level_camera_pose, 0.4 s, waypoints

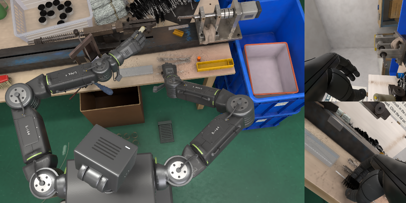R 12 1218 578, -8 97 25, -10 -25 96, 21, tips 13 23 103, 17 57 106, 3 57 105, -10 57 102, -24 54 92. L -97 959 603, 19 46 87, -87 48 -6, 26, tips 13 -20 104, 18 -59 105, 3 -59 105, -10 -59 102, -23 -61 92. Base. Camera 1983, -4 94 34, 100 4 0
R503804394492597525490475596021t500500500i500500500m500500500r500500500l500500500 L476740401519546587413548494026t500500500i500500500m500500500r500500500l500500500 B500500500

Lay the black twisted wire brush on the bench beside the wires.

R503805394492597525490475596036t499487502i500502500m500502500r500502500l501507500 L476740401519546587412548494026i500501500
